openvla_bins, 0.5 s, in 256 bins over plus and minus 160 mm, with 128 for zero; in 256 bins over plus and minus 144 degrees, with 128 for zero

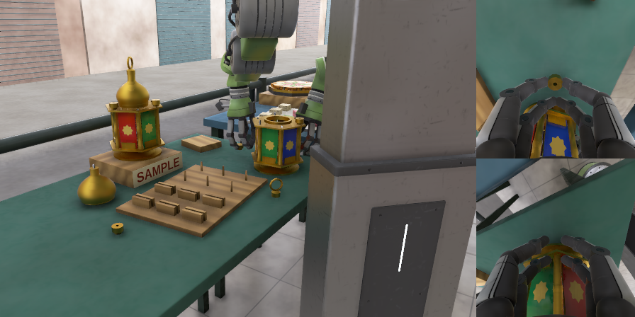R 189 -30 1212, -32 94 12, 54 29 -79, 17, tips 19 -17 147, 18 17 147, -18 16 146, -18 -15 146. L 20 -45 1242, 10 96 28, 55 -29 79, 16, tips 18 15 146, 18 -17 146, -18 -3 146, -18 7 146. Base. Camera 422, 0 -94 -34

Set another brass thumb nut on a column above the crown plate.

128 128 128 128 128 128 35 128 128 128 128 128 128 128 128 128 128 127 128 130 99 125 128 100 118 3 128 128 128 128 128 128 128 128 128 128 128 128 128 128 128
